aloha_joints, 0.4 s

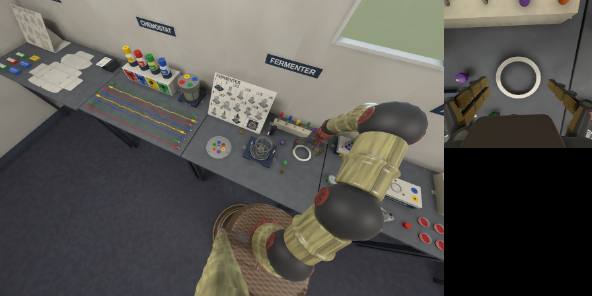R joints 11 35 29 83 0 33 -9, 631 -113 821, -1 0 -100, -3 -100 0, 132. Torso joints 252. Base. Camera 37 215 1722, 40 17 -90, 40 -92 0
[0.189, 0.610, 0.513, 1.442, 0.007, 0.579, -0.161, 1.00, 0.252, 0.000, 0.000, 0.000]

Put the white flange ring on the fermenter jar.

[0.187, 0.642, 0.526, 1.428, 0.008, 0.548, -0.160, 1.00, 0.252, 0.000, 0.000, 0.000]
